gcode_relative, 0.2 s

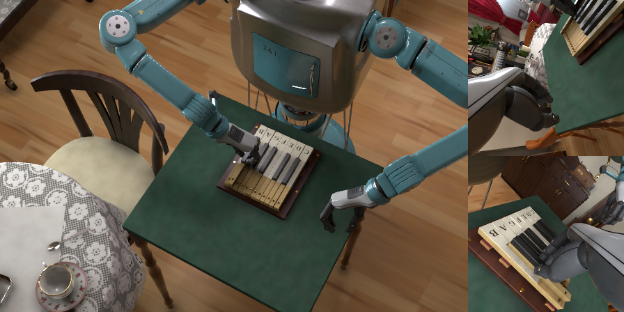R 374 4 867, -3 5 -100, -12 99 5, 7, tips 16 36 125, 19 59 126, 4 58 126. L 480 324 953, 40 8 -91, -33 94 -6, 22, tips 15 -28 125, 21 -65 126, 4 -66 125. Base. Camera 1110 453 2406, -41 -27 -87, -49 87 -4

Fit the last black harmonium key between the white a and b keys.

T1 G91 G1 X-1.6 Y0.2 Z-3.1 A-0.1 B-3.4 C0.0 S0.0
